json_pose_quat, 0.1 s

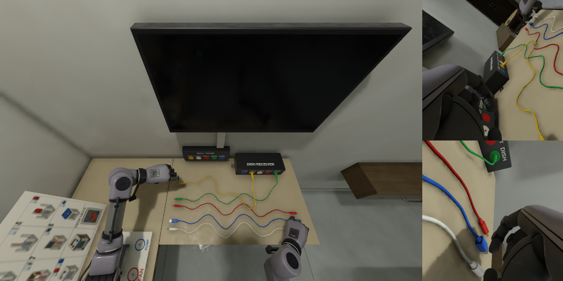R 265 -404 29, -1 -67 -74, 95 -23 20, 10, tips 15 29 109, 22 64 109, 5 43 74, -11 40 66, -27 38 60. L 477 189 143, 31 -27 -91, -8 95 -30, 10, tips 16 -29 108, 22 -64 109, 5 -43 74, -11 -40 66, -27 -38 59. Base. Head 0 55. Camera 232 0 809, 57 0 -82, 0 -100 0
{"right": {"position": [0.265, -0.404, 0.029], "rotation": [0.286, 0.755, 0.549, -0.216], "gripper": 0.010, "thumb": [0.015, 0.029, 0.109], "index": [0.022, 0.064, 0.109], "middle": [0.005, 0.043, 0.074], "ring": [-0.011, 0.040, 0.066], "little": [-0.027, 0.038, 0.060]}, "left": {"position": [0.477, 0.189, 0.143], "rotation": [0.150, -0.062, 0.976, -0.146], "gripper": 0.010, "thumb": [0.016, -0.029, 0.108], "index": [0.022, -0.064, 0.109], "middle": [0.005, -0.043, 0.074], "ring": [-0.011, -0.040, 0.066], "little": [-0.027, -0.038, 0.059]}, "base": [0.000, 0.000, 0.000], "head": [-0.001, 0.959]}

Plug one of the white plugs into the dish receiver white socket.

{"right": {"position": [0.263, -0.403, 0.010], "rotation": [0.287, 0.753, 0.553, -0.214], "thumb": [0.015, 0.028, 0.109], "middle": [0.005, 0.044, 0.074], "little": [-0.027, 0.038, 0.059]}, "left": {"middle": [0.005, -0.043, 0.075], "little": [-0.027, -0.038, 0.060]}}
